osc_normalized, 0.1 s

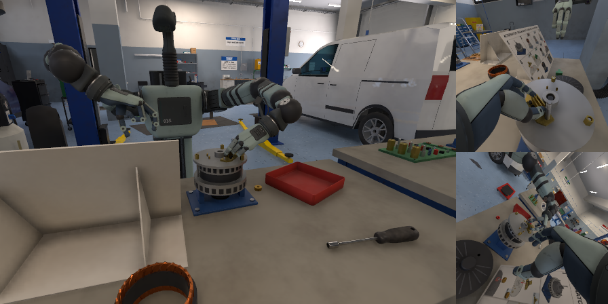R 558 -136 243, 2 21 -98, 9 97 21, 57, tips 13 5 105, 20 75 106, 5 74 106, -8 34 55. L 589 103 167, -54 -45 -71, -64 77 0, 14, tips 13 -21 104, 12 -58 105, 5 -37 53, -8 -36 47. Base. Camera 1184 -107 384, -89 30 -33, 32 95 1

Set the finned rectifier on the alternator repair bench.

[0.000, 0.000, 0.000, 0.000, 0.000, 0.000, -0.41, 0.000, 0.000, 0.000, 0.000, 0.000, 0.000, 0.000, 0.000, 0.000, 0.000, 0.000, 0.000, 0.001, 0.001, 0.036, 0.000, 0.000, 0.000, 1.00, 0.000, 0.000, 0.000, 0.000, 0.000, 0.000, 0.000, 0.000, 0.000, 0.000, 0.000, 0.000, 0.000, 0.000, 0.000]
